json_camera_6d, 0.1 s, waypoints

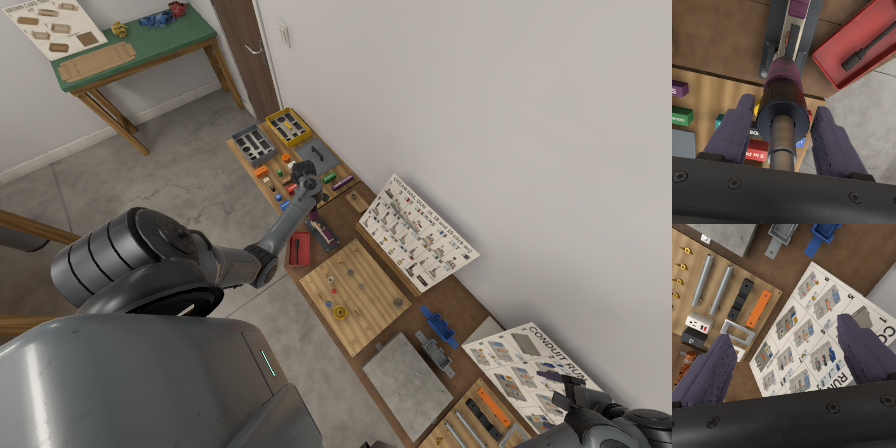R 514 424 539, 0 40 92, 20 -90 39, 94. L -105 -91 942, 1 40 92, -77 59 -26, 54. Base. Camera 1053, 0 -40 -91
{"right": {"position": [0.514, 0.424, 0.539], "rotation": [-0.979, -0.188, 0.081, 0.204, -0.897, 0.393], "gripper": 0.094}, "left": {"position": [-0.105, -0.091, 0.942], "rotation": [0.643, 0.699, -0.312, -0.765, 0.590, -0.256], "gripper": 0.054}, "base": [0.000, 0.000, 0.000]}

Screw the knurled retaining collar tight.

{"right": {"position": [0.514, 0.424, 0.539], "rotation": [-0.979, -0.188, 0.082, 0.204, -0.897, 0.392], "gripper": 0.094}, "left": {"position": [-0.105, -0.092, 0.942], "rotation": [0.979, 0.186, -0.081, -0.203, 0.897, -0.393], "gripper": 0.054}, "base": [0.000, 0.000, 0.000]}
